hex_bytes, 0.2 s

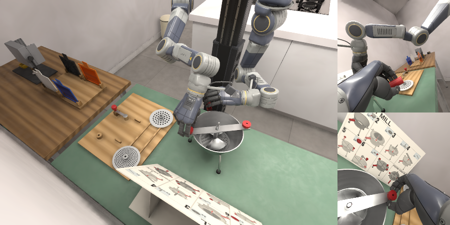R 47 540 377, 0 100 0, -56 0 -83, 29, tips 15 25 124, 24 68 125, 6 68 126, -10 42 56, -22 42 51. L 144 567 554, -71 66 25, 70 70 11, 17, tips 15 -30 124, 21 -63 125, 4 -63 125, -12 -62 122, -28 -61 109. Base. Camera 710, -4 76 65, 100 5 0

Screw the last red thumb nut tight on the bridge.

80080080081080F356AB780080080080080080080080080080280181C7FB80180D8017FC804800800800F99800800800800800800800800800800800800800800800800800800
